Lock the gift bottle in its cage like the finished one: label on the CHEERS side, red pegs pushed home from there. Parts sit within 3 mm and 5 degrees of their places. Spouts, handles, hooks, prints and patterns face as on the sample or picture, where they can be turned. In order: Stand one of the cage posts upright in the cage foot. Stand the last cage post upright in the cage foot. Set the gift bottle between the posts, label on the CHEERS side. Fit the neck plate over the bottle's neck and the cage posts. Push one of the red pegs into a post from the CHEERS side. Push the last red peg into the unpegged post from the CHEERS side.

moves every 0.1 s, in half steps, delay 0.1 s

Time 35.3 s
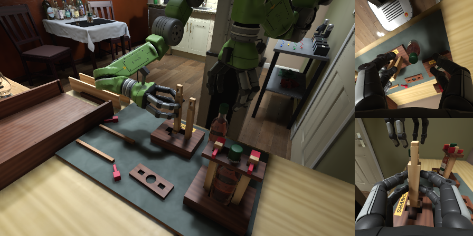C536 R502580372592516465465498407017t519485646i518519646m482516646r482483646e491540448 L536562361500600500553500415077t518546646i518454647m482454647r482546647e589522413

R499528504
R497522505
R491514506
R486506510
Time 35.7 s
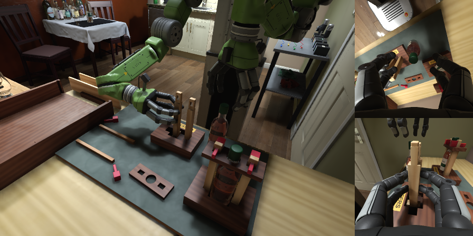C536 R502586372592516464464496407017t519485646i518519646m482516646r482483646e490541446 L536562361500600500553500415077t518546646i518454647m482454647r482546647e589522413

R485502511
R485500511
R485498511
R488498511
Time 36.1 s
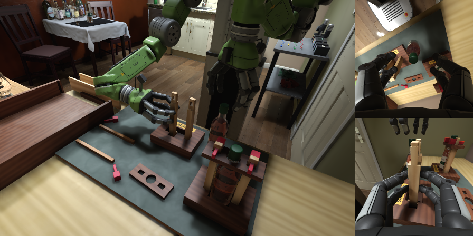C536 R498587374592516464464496407017t519485646i518519646m482517646r482483646e488541446 L536562361500600500553500415077t518546646i518454647m482454647r482546647e589522413

R490498508
hold
R498500503
hold
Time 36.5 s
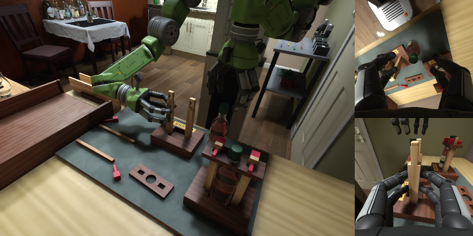C536 R496587375592516464464496407017t519485646i518519646m482516646r482483646e487540446 L536562361500600500553500415077t518546646i518454647m482454647r482546647e589522413

hold
hold
Rt500506498i500490497m500490496r500509497 L502508501t500494501i500505500m500505500r500495500
R500498503t500500499i500499500m500499500r500501500 L500518500
